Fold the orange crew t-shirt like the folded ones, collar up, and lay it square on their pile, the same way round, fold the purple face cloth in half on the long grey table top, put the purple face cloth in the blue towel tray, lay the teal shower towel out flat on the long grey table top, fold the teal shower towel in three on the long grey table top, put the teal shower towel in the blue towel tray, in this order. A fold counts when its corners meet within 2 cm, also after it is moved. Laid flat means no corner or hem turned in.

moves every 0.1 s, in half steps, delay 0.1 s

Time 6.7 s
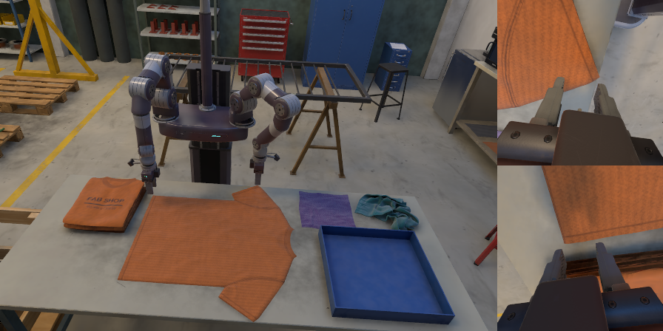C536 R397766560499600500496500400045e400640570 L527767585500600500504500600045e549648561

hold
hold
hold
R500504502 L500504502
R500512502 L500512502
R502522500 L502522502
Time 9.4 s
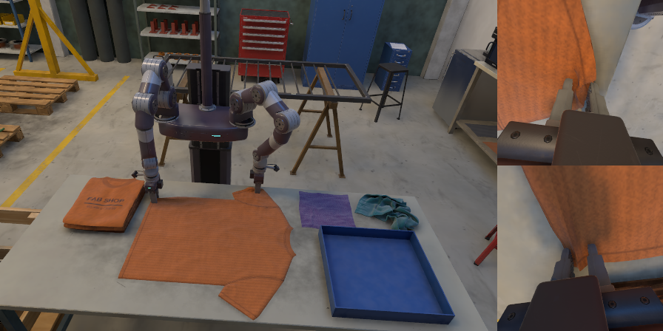C536 R400783559500600499496499400018e401656568 L527782584500600500504500600019e550664559

R499500492500500500494 L501502492498500498492
R501502492 L499502490
R501502492500500500494 L499504490500500500494
R499502492500500500494 L501504490500500500494
R499502492 L501502490
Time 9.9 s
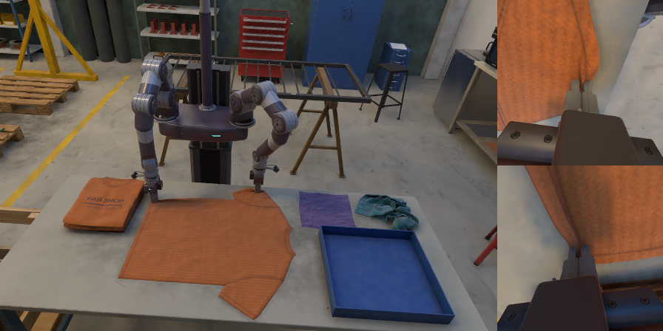C536 R400783557500600500496500400005e401656566 L527782582500600500504500600004e548663557

hold
hold
L500504498498500500490
hold
hold
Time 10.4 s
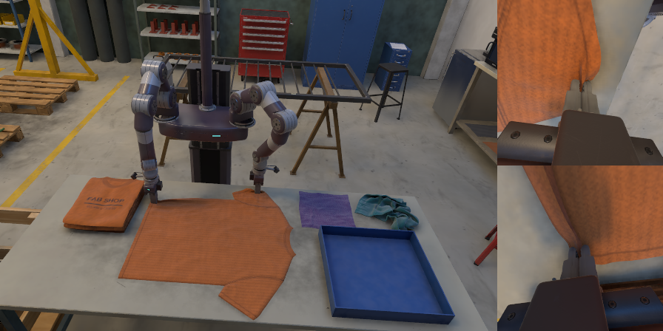C536 R399783556500600500496500400005e401656565 L527782581500600500504500600003e547663557

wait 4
R500502498
hold
R502502500500500498500
Re496500483
Re499502494
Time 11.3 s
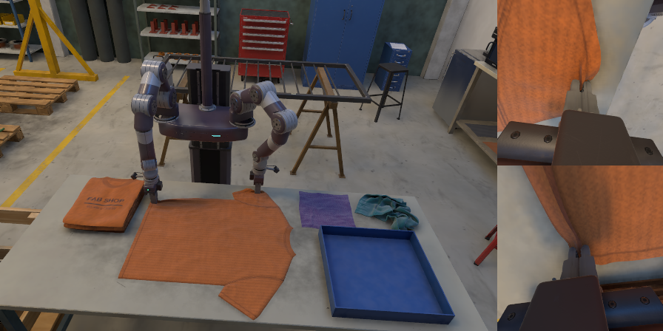C536 R400783556500600500496500400005e401656564 L527782581500600500504500600003e547663557

Re496500479
R500502500
hold
hold
R500498500 L500496498
R500494500 L500486496
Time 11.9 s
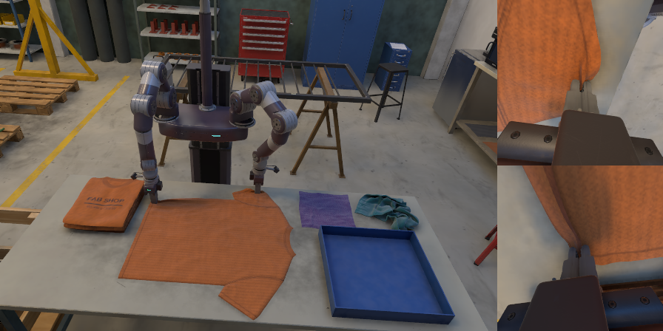C536 R400783556501600500496500400005e401656564 L527782581500600500504500600003e547663557

R500486498 L501468494
R498478498 L499450492
R498472498 L497440488
R499470494 L498436482
R499470492 L499434472
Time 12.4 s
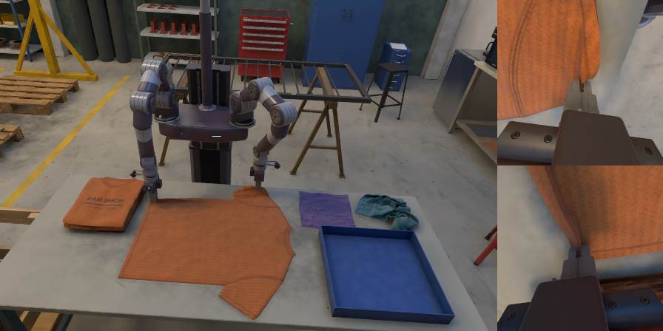C536 R400778555501600500496500400005e401651563 L527773579500600500504500600003e544652556

R499472490 L498436466
R498474486 L497442459
R498476484 L498448453
R498480484 L496454447
R498480482 L497458443
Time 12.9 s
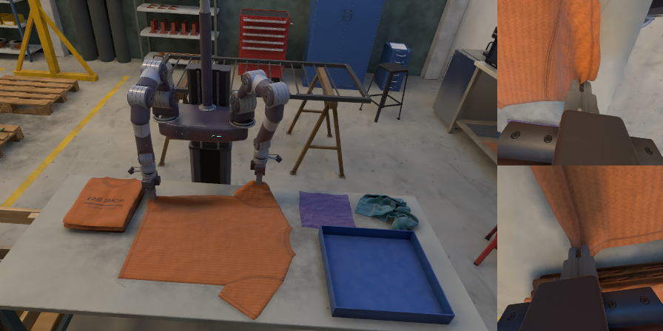C536 R399771551501600500496500400005e400644559 L527756569500600500504500600003e534631556

R498482480 L497460441
R499484478 L497464439
R499486478e498486464 L498472437e483482504
R499488478 L498478435
R499492478 L498484431
